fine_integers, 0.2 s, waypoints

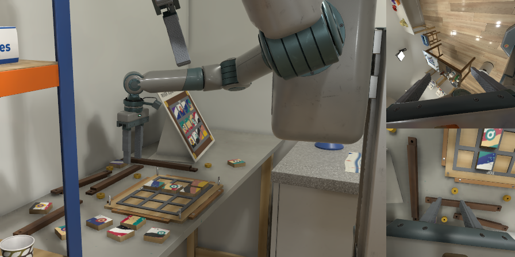R 651 -447 68, 5 0 -100, 18 98 1, 58. L 273 261 519, -41 65 -64, -1 -70 -71, 128. Base. Camera 35 999 539, 26 -94 -23, -96 -27 1
65060,-44664,6774,2820,30819,12,5789,27333,26079,51881,-23027,-2006,5032,12800,0,0,0

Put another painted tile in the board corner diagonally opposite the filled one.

70828,-50279,6709,3044,30368,-90,5789,27350,26073,51872,-23036,-2009,5039,12800,-3,-5,-2
